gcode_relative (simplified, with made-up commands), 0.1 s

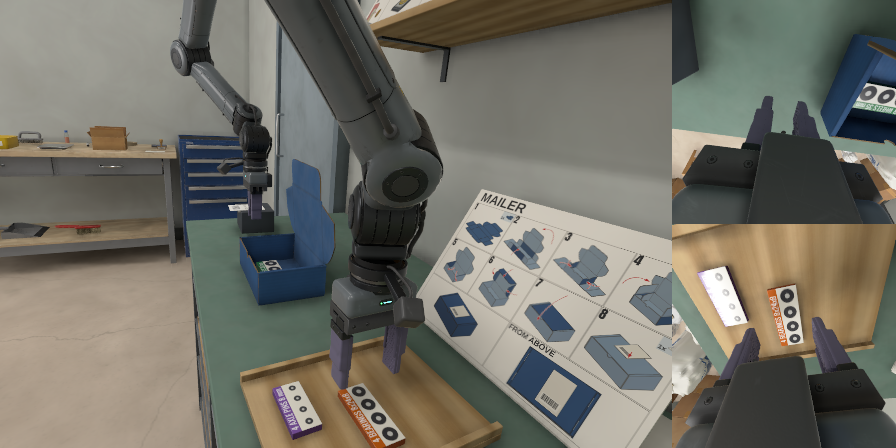R 192 -432 85, 0 0 -100, 99 12 0, 67. L 130 231 112, 0 -1 -100, 8 -100 1, 28. Base. Camera 5 -790 395, 33 90 -29, 94 -33 6

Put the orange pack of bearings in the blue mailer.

T1 G91 G1 X0.2 Y-1.1 Z-0.1
